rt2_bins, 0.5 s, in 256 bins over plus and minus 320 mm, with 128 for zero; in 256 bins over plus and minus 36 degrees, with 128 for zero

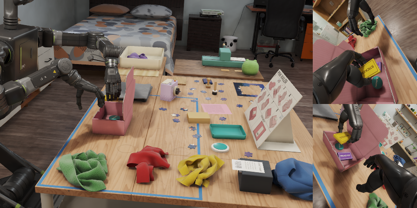R 455 -190 908, 6 3 -100, 86 50 7, 69, tips 15 4 124, 21 89 126, 4 89 125, -13 89 121, -28 91 109. L 496 1 883, 0 0 -100, -26 96 0, 46, tips 13 -14 124, 21 -75 125, 4 -75 125, -12 -75 122, -28 -70 109. Base. Camera 883 -1673 1523, -9 93 -37, 99 11 4

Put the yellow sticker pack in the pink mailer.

0 128 128 128 128 128 128 69 128 128 128 128 128 128 128 128 128 128 128 128 128 128 128 135 113 105 130 128 105 171 128 128 128 128 128 128 128 128 128 128 128 128 128 128 128 128 128 128
